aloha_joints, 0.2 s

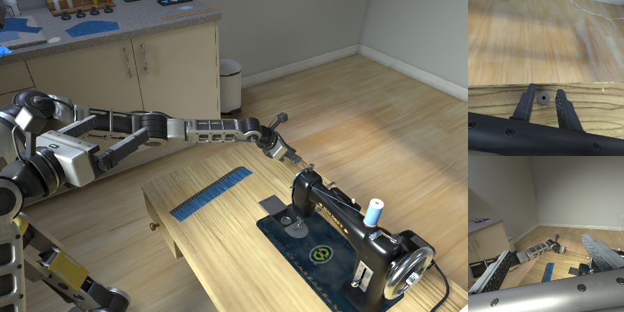R joints 64 16 -33 129 -118 64 15, 360 71 1195, 33 94 -7, 94 -32 12, 110. L joints 54 37 -23 32 -153 37 16, 660 585 789, 66 38 -64, 50 -87 0, 32. Torso joints 335. Camera 660 -368 1537, -17 76 -63, 98 21 0
[0.947, 0.641, -0.398, 0.550, -2.665, 0.639, 0.285, 0.29, 1.120, 0.279, -0.571, 2.255, -2.063, 1.121, 0.264, 1.00, 0.335]

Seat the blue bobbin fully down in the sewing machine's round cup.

[0.954, 0.629, -0.401, 0.510, -2.660, 0.607, 0.273, 0.29, 1.120, 0.279, -0.572, 2.254, -2.063, 1.121, 0.264, 1.00, 0.335]
